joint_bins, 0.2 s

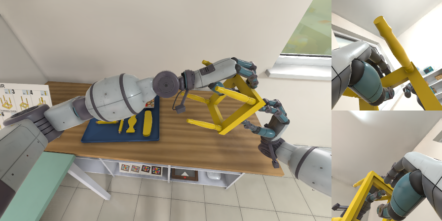R joints 54 64 -65 97 40 91 50, 543 -266 322, 6 93 36, 6 -37 93, 56, tips 21 20 153, 30 96 154, 6 96 154. L joints 80 34 -67 119 98 -9 -29, 570 -204 420, 15 -85 -50, -6 49 -87, 23, tips 21 -35 153, 34 -78 154, 9 -78 153. Torso joints 497. Base. Head 6 46. Camera 185 8 685, 69 7 -72, 10 -99 0

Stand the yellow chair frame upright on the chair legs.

128 128 128 128 128 128 128 120 128 128 128 128 128 128 128 128 128 135 125 123 132 136 155 125 17 128 128 128 128 128 128 128 128 128 127 128 128 128 128 128
